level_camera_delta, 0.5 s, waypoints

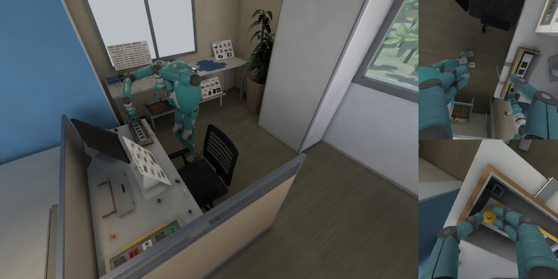R -790 1012 1454, -1 100 0, 92 1 -39, 13, tips 0 -16 145, 12 15 147, -12 14 146. L -405 696 1330, -1 100 -1, -75 -1 -67, 73, tips 0 46 145, 12 -44 147, -12 -44 147. Base. Camera 1815, -2 66 75, 100 3 0

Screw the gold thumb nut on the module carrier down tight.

R500500501500502500507t500496500i500504500m500503500 L500500500500500500501t500501500i500499500m500500500 B500500500
